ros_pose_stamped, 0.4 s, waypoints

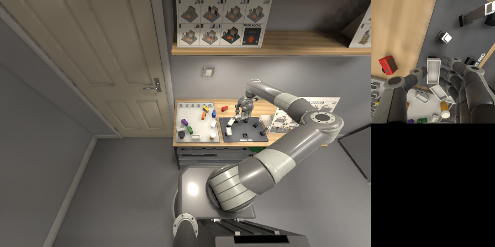R 602 -278 107, -4 -1 -100, -95 -31 5, 26, tips 0 -25 175, 30 24 178, 0 24 178, -30 25 178. Base. Camera 9 156 897, 55 -1 -84, -1 -100 0
pose: {position: {x: 0.6024, y: -0.2777, z: 0.1066}, orientation: {x: 0.810, y: -0.585, z: -0.014, w: 0.018}}
gripper: {position: 0.0258}
thumb: {thumb_x: 0.0000, thumb_y: -0.0247, thumb_z: 0.1751}
index: {index_x: 0.0303, index_y: 0.0243, index_z: 0.1777}
middle: {middle_x: 0.0000, middle_y: 0.0244, middle_z: 0.1776}
ring: {ring_x: -0.0303, ring_y: 0.0245, ring_z: 0.1776}
base: {forward: 0.0000, left: 0.0000, turn_left: 0.000}

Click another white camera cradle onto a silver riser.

pose: {position: {x: 0.6025, y: -0.2768, z: 0.1156}, orientation: {x: 0.810, y: -0.585, z: -0.016, w: 0.017}}
gripper: {position: 0.0107}
thumb: {thumb_x: 0.0000, thumb_y: -0.0125, thumb_z: 0.1710}
index: {index_x: 0.0303, index_y: 0.0164, index_z: 0.1752}
middle: {middle_x: 0.0000, middle_y: 0.0175, middle_z: 0.1757}
ring: {ring_x: -0.0303, ring_y: 0.0176, ring_z: 0.1757}
